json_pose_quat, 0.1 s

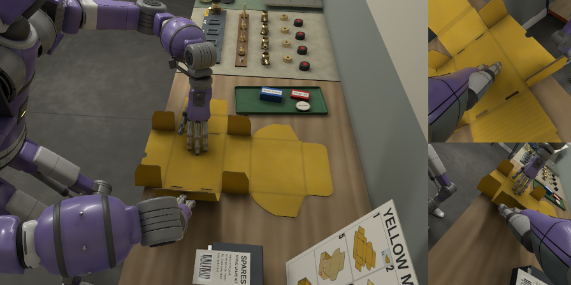R 480 -319 89, 0 -13 -99, 3 99 -13, 32, tips 55 104 74, 27 144 97, 4 160 94, -18 145 97. L 484 128 30, 0 37 -93, -2 93 37, 30, tips 55 -104 75, 27 -143 96, 5 -154 101, -18 -145 97. Base. Camera 603 -723 813, -5 70 -71, 100 9 1
{"right": {"position": [0.480, -0.319, 0.089], "rotation": [0.000, -0.017, -0.998, 0.064], "gripper": 0.032, "thumb": [0.055, 0.104, 0.074], "index": [0.027, 0.144, 0.097], "middle": [0.004, 0.160, 0.094], "ring": [-0.018, 0.145, 0.097]}, "left": {"position": [0.484, 0.128, 0.030], "rotation": [0.004, -0.011, 0.982, 0.186], "gripper": 0.030, "thumb": [0.055, -0.104, 0.075], "index": [0.027, -0.143, 0.096], "middle": [0.005, -0.154, 0.101], "ring": [-0.018, -0.145, 0.097]}, "base": [0.000, 0.000, 0.000]}

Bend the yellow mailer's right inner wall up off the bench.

{"right": {"position": [0.482, -0.282, 0.115], "rotation": [0.002, -0.017, -0.999, 0.052], "gripper": 0.033, "index": [0.027, 0.143, 0.097], "middle": [0.005, 0.161, 0.093]}, "left": {"position": [0.484, 0.131, 0.021], "rotation": [-0.003, -0.012, 0.976, 0.216], "gripper": 0.027, "index": [0.027, -0.144, 0.097], "middle": [0.002, -0.148, 0.108], "ring": [-0.018, -0.144, 0.098]}}
